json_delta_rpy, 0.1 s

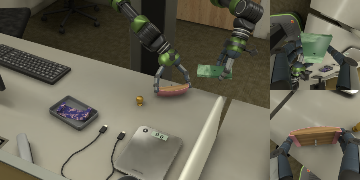R 479 66 46, 63 13 -76, 20 -98 0, 120, tips 0 -69 146, 12 69 147, -12 69 147. L 518 239 153, -6 -27 -96, 98 -18 -1, 59, tips 0 39 145, 12 -38 146, -12 -38 146. Base. Camera 1580 -72 907, -78 -1 -62, -1 100 0

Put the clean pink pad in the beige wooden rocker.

{"right": {"position": {"x": 2.5, "y": 0.5, "z": -0.7}, "rotation": {"roll": -0.5, "pitch": 4.8, "yaw": -3.1}, "grip": 0.83}, "left": {"grip": 0.35}}
